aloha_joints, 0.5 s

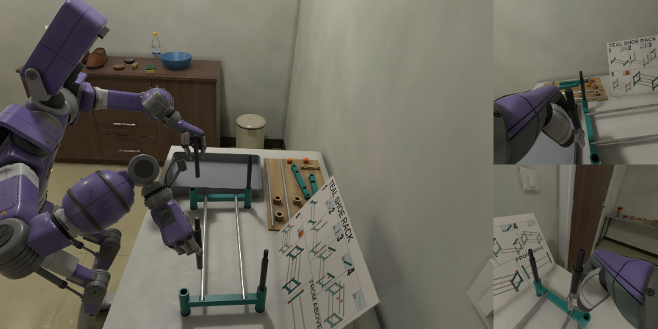R joints 77 77 -32 115 43 -98 113, 516 -451 219, 43 7 -90, 17 -99 0, 4, tips 15 33 124, 16 59 125, 7 45 63, -10 43 55. L joints 101 26 -63 119 41 -93 94, 524 -28 203, 10 -39 -91, -99 -17 -3, 4, tips 15 -33 124, 16 -59 125, 6 -45 63, -10 -43 56. Torso joints 364. Base. Camera 522 -1010 830, 15 82 -56, 99 -15 4
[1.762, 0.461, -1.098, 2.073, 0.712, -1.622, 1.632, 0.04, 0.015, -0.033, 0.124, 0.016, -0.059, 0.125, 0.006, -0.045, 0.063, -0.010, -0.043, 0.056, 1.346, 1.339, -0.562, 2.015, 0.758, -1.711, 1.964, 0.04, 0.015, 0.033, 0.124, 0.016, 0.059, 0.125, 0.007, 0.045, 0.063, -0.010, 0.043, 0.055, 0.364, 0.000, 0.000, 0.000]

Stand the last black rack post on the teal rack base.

[1.761, 0.463, -1.097, 2.076, 0.712, -1.622, 1.633, 0.00, 0.016, -0.041, 0.122, 0.017, -0.052, 0.123, 0.006, -0.045, 0.063, -0.010, -0.042, 0.056, 1.348, 1.337, -0.563, 2.017, 0.756, -1.717, 1.964, 0.00, 0.015, 0.040, 0.121, 0.017, 0.053, 0.123, 0.007, 0.045, 0.063, -0.010, 0.043, 0.055, 0.364, -0.015, 0.009, -0.051]
